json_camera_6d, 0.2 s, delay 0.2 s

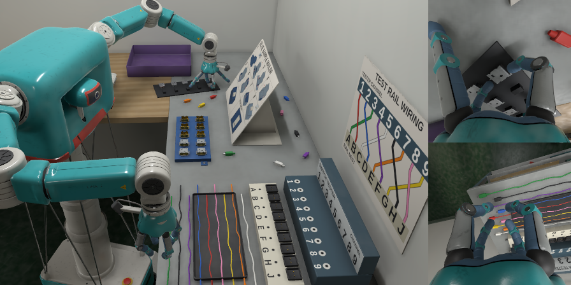R -122 235 879, -2 81 58, 83 -31 46, 33, tips 0 -23 123, 22 0 123, 0 23 123, -23 0 123. L -20 -272 1860, -1 82 57, 34 54 -77, 36, tips 0 25 111, 94 0 111, 0 -25 111, -96 0 109. Base. Camera 870, 2 -81 -58
{"right": {"position": [-0.122, 0.235, 0.879], "rotation": [-0.559, -0.494, 0.666, 0.829, -0.313, 0.464], "gripper": 0.033, "thumb": [0.000, -0.023, 0.123], "index": [0.022, 0.000, 0.123], "middle": [0.000, 0.023, 0.123], "ring": [-0.023, 0.000, 0.123]}, "left": {"position": [-0.020, -0.272, 1.860], "rotation": [0.941, -0.186, 0.281, 0.337, 0.541, -0.771], "gripper": 0.036, "thumb": [0.000, 0.025, 0.111], "index": [0.094, 0.000, 0.111], "middle": [0.000, -0.025, 0.111], "ring": [-0.096, 0.000, 0.109]}, "base": [0.000, 0.000, 0.000]}

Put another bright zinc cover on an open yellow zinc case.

{"right": {"position": [-0.122, 0.235, 0.879], "rotation": [-0.559, -0.494, 0.666, 0.829, -0.313, 0.464], "gripper": 0.033, "thumb": [0.000, -0.023, 0.123], "index": [0.022, 0.000, 0.123], "middle": [0.000, 0.023, 0.123], "ring": [-0.022, 0.000, 0.123]}, "left": {"position": [-0.020, -0.272, 1.860], "rotation": [0.942, -0.186, 0.281, 0.337, 0.541, -0.771], "gripper": 0.026, "thumb": [0.000, 0.020, 0.111], "index": [0.097, 0.000, 0.108], "middle": [0.000, -0.020, 0.111], "ring": [-0.096, 0.000, 0.109]}, "base": [0.000, 0.000, 0.000]}
